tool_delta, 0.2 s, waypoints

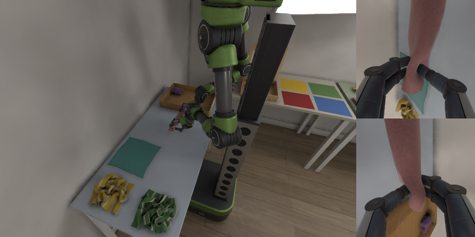R 33 818 1019, -74 62 28, -58 -79 22, 8, tips 0 -11 144, 12 13 147, -12 14 147. L -34 818 845, -73 62 29, 57 79 -22, 8, tips 0 9 143, 12 -15 147, -12 -16 147. Base. Camera 1760, 0 66 75, 100 0 0

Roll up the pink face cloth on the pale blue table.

R499505499500500500492t500502499i500495498m500494498 L500496498500500500492t500490496i500513495m500513495 B500500500
